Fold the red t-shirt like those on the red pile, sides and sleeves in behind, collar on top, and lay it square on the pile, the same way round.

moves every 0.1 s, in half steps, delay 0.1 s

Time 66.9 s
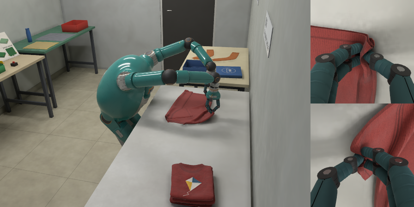C528 R584739660500600500406500534000t500494647i512506647m488507647e513668642 L594752744500600500594500466000t500509646i512493647m488494647e560666805

hold
Lt500474484i500521489
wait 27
R497488501499500497500 L499496502498500499500
R495476503499500496500 L499490502499500497500
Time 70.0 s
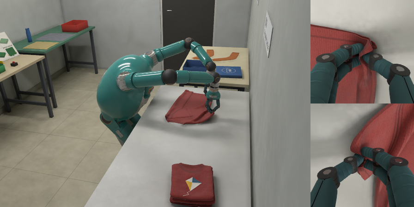C528 R584739660500600500406500534000t500494647i512506647m488507647e513668642 L594752744500600500594500466000t500508646i512494647m488494647e560666805

R492470504497500495500 L499486502
R490472505497500495500 L497484501499500497500
R487472507497500495500 L497484501497500495500
R486472506498500493500 L497486501497500495500
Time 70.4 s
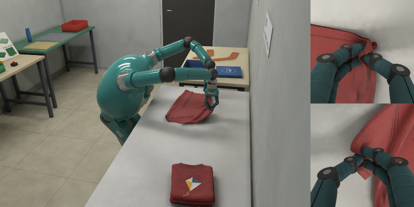C528 R582733661504600498406505534000t500494647i512506647m488507647e511664640 L593749744502600499594497466000t500508645i512495646m488494647e560665806

R483472507498500493500 L497486501499500496500
R481470507498500493500 L496488501499500496500
R478470510497500491500 L493488502498500493500
R474470511497500491500 L491488503496500492500
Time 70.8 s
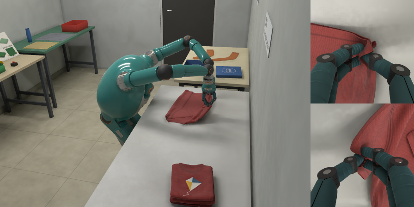C528 R579726663510599496406510534000t500494647i512506647m488507647e506659637 L593746745506600498594493466000t500508645i512495646m488494647e558663808

R469470511497500491500i500479489 L491488503496500492500
R469472511497500491500 L491490503498500493500
R467476511498500493500 L488490505498500493500
R467480513498500493500 L488490505497500491500
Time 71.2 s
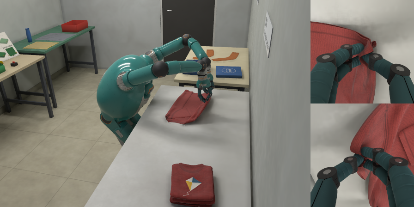C528 R572720665517598494408518533000t500494647i512506647m488507647e500652633 L591744745512599496593487466000t500508645i512495646m488494647e557661812

R464482514497500491500 L488492505497500491500
R462484513497500491500e469472490 L488492505497500491500
R460486513496500492500 L488492505497500491500
R458488514496500492500 L488492505497500491500
